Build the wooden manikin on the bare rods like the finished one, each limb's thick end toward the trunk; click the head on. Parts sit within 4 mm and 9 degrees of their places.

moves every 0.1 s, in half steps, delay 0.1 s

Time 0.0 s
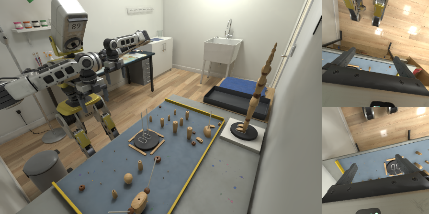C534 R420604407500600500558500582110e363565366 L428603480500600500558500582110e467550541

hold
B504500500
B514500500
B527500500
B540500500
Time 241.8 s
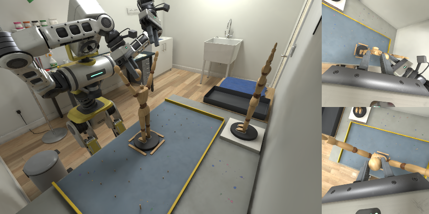C534 R476564404550587496491500400034e391528365 L492539432517577438449453428029e488537526

R509500496
R509502496
R509502494
R509502494
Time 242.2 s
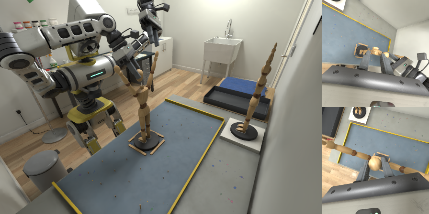C534 R478564403550587495491500400034e392529365 L492539432517577438449453428029e488537526

R507502496
R505504497
R503508497
R502510500
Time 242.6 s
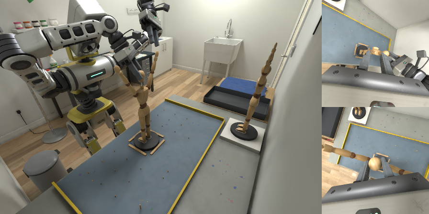C534 R479565402549587496491500400034e393530364 L492539432517577438449453428029e488537526

R500510500
R500508500
hold
hold
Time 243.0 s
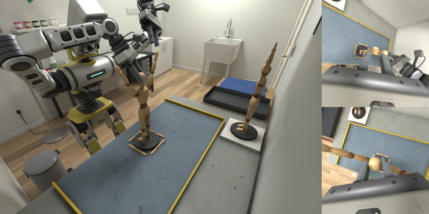C534 R479567402550587495491500400034e393530364 L492539432517577438449453428029e488537526

R500506500
R500510500
R500514500
R502514500
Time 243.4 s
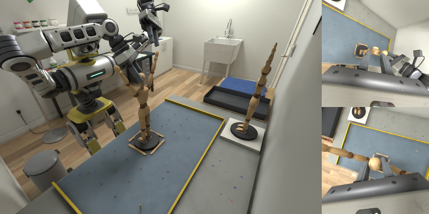C534 R479568402550586495491500400034e393530364 L492539432517577438449453428029e488537526

R502518500
R502520500 L502500500
R502522500e500500502
R502520500
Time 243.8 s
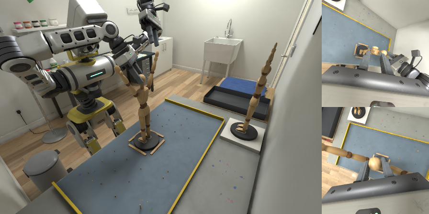C534 R479569402551586495491500400034e393530364 L492539432517577438449453428029e488537526

R502520500
hold
R502516500
R500510500
R500506500
